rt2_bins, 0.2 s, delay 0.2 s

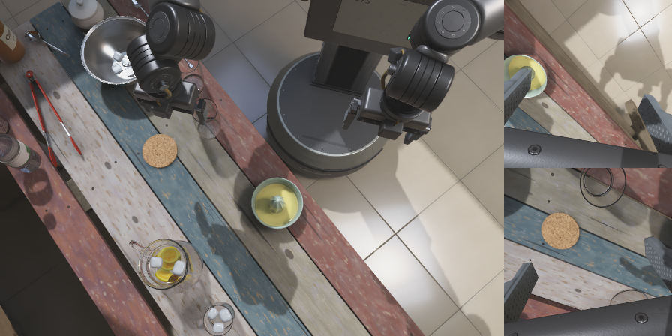R 495 -394 239, 0 0 -100, 0 100 0, 110. L 457 12 305, 0 0 -100, 0 100 0, 110. Camera 787 -155 1073, -25 -6 -97, -25 97 0

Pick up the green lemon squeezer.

0 132 136 121 124 123 169 93 131 121 106 95 144 154 79
